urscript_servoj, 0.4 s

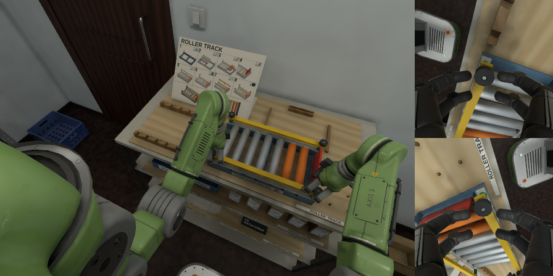R joints 3 -23 95 32 149 124 -22, 511 -170 990, 8 20 -98, -92 38 1, 37, tips 19 -27 131, 18 26 130, -18 26 131, -18 -26 130. L joints -1 -9 61 63 124 150 -40, 508 172 973, 3 -8 -100, 95 31 0, 37, tips 19 27 130, 18 -26 131, -18 -26 130, -18 26 131. Torso joints 783. Base. Head 24 52. Camera 103 32 1622, 56 25 -79, 41 -91 0
servoj([0.0594, -0.4054, 1.6657, 0.5575, 2.5954, 2.1725, -0.3795]) # right
rq_move(180) # right
set_thumb([0.019, -0.027, 0.131]) # right
set_index([0.018, 0.026, 0.130]) # right
set_middle([-0.018, 0.026, 0.131]) # right
set_ring([-0.018, -0.026, 0.130]) # right
servoj([-0.0131, -0.1649, 1.0708, 1.1042, 2.1579, 2.6098, -0.7058]) # left
rq_move(179) # left
set_thumb([0.019, 0.027, 0.130]) # left
set_index([0.018, -0.026, 0.131]) # left
set_middle([-0.018, -0.026, 0.130]) # left
set_ring([-0.018, 0.026, 0.131]) # left
set_torso([0.783])
set_base([0.000, 0.000, 0.0000])
set_head([0.4202, 0.9067])

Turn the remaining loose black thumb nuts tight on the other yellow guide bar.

servoj([0.1321, -0.4540, 1.6156, 0.6344, 2.7650, 2.1005, -0.3946]) # right
set_thumb([0.019, -0.027, 0.130]) # right
set_index([0.018, 0.027, 0.130]) # right
set_middle([-0.018, 0.027, 0.130]) # right
servoj([-0.0124, -0.1631, 1.0696, 1.1026, 2.1590, 2.6084, -0.7070]) # left
set_index([0.018, -0.027, 0.131]) # left
set_middle([-0.018, -0.026, 0.131]) # left
set_base([0.000, 0.000, 0.0001])
